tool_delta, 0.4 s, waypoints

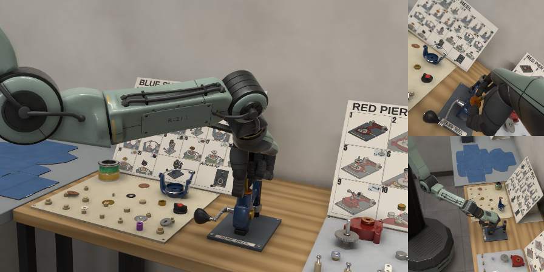R 103 345 880, 0 100 5, 41 -4 91, 13, tips 22 33 129, 23 78 131, 8 53 79, -13 50 70. Base. Camera 440, 1 25 97, 100 -5 0

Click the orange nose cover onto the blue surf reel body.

R500500499501499500501t500499500i500501500m500500500r500499500 B500500500
